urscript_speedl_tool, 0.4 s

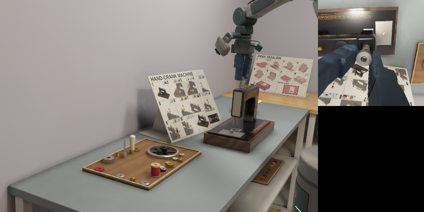R 349 237 1607, 0 100 0, -74 0 -67, 24. Base. Camera 521, 1 23 97, 100 -5 0

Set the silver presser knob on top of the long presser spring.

speedl(in_tool([0.002, 0.000, 0.018, 0.00, 0.00, 0.00]), a=5)
rq_move(194)
set_base([0.000, 0.000, 0.000])
